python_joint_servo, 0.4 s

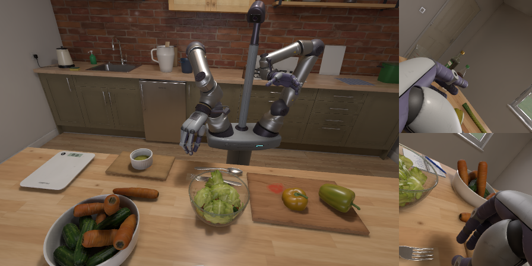R joints 0 12 102 105 -42 -99, 518 -357 1003, 18 -10 -98, 76 -62 20, 17, tips 17 36 136, 24 70 137, 5 70 137, -11 30 86. L joints -84 -3 135 91 -89 12, 290 58 1202, 84 -51 -16, -53 -84 -10, 106, tips 17 12 136, 28 -115 137, 6 -116 138, -18 -116 134. Camera 1164 -382 1436, -87 7 -48, 6 100 3
right.servo_j([0.008, 0.206, 1.784, 1.839, -0.736, -1.728])
right.gripper.move(0.017)
right.move_thumb(0.017, 0.036, 0.136)
right.move_index(0.024, 0.070, 0.137)
right.move_middle(0.005, 0.070, 0.137)
right.move_ring(-0.011, 0.030, 0.086)
left.servo_j([-1.462, -0.050, 2.350, 1.597, -1.555, 0.206])
left.gripper.move(0.106)
left.move_thumb(0.017, 0.012, 0.136)
left.move_index(0.028, -0.115, 0.137)
left.move_middle(0.006, -0.116, 0.138)
left.move_ring(-0.018, -0.116, 0.134)

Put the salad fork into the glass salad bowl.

right.servo_j([-0.082, 0.310, 1.708, 1.913, -0.750, -2.008])
right.gripper.move(0.027)
right.move_thumb(0.017, 0.030, 0.137)
right.move_index(0.024, 0.073, 0.138)
right.move_middle(0.005, 0.072, 0.137)
right.move_ring(-0.011, 0.031, 0.088)
left.servo_j([-1.462, -0.051, 2.350, 1.597, -1.554, 0.206])
